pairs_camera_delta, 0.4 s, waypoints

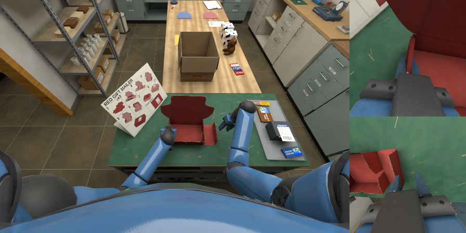R 311 75 849, -21 52 83, 98 11 18, 40. L -37 83 915, 1 -15 99, 100 4 0, 14. Base. Head 0 58. Camera 850, 0 -53 -85

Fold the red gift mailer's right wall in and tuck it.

R: position x=+1 y=-2 z=+4 rotation rx=-0.2 ry=-0.1 rz=+0.0 | L: position x=+0 y=+5 z=+16 rotation rx=+1.7 ry=-0.7 rz=+0.3 grip=-3 | base forward=+0 left=+0 turn_left=+0.0
